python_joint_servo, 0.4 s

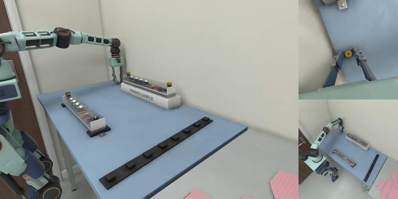R joints -25 84 -54 30 56 78 90, 716 160 22, 0 0 -100, -100 -1 0, 40. Torso joints 410. Base. Camera 97 -1054 355, 56 75 -34, 79 -61 -4
arm.servo_j([-0.437, 1.468, -0.949, 0.519, 0.971, 1.367, 1.569])
arm.gripper.move(0.040)
torso.move(0.410)
base.move(0.000, 0.000, 0.000)

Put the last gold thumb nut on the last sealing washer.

arm.servo_j([-0.435, 1.471, -0.949, 0.515, 0.971, 1.367, 1.571])
arm.gripper.move(0.014)
